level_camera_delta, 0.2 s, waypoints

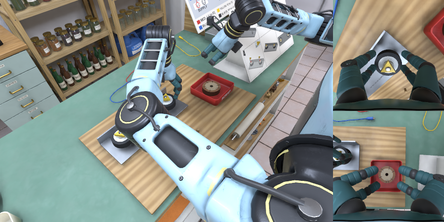R 131 412 646, -35 88 32, 66 0 75, 34, tips 19 -25 109, 19 25 110, -19 25 109, -19 -25 109. L -43 489 563, 0 100 5, 100 0 -7, 52, tips 18 35 131, 19 -34 132, -19 -36 131, -19 36 131. Base. Camera 562, -6 72 69, 100 8 0

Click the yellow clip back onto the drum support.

R500500500500500500499t500500500i500500500m500501501r500499500 L500499500500500500507t500504499i500496500m500498499r500503500 B500500500
